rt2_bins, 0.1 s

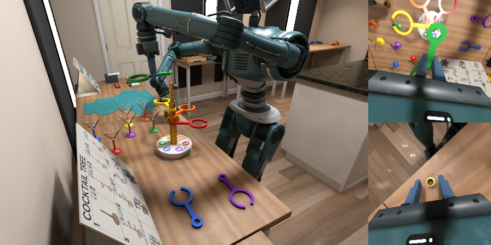R 296 -278 67, -43 25 -87, 50 87 0, 42. L 502 -3 376, -7 0 -100, 11 99 0, 13. Base. Camera 741 766 566, -38 -80 -46, -90 44 -2

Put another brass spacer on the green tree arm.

0 128 128 128 128 128 128 158 129 120 127 128 124 106 255 128 128 128
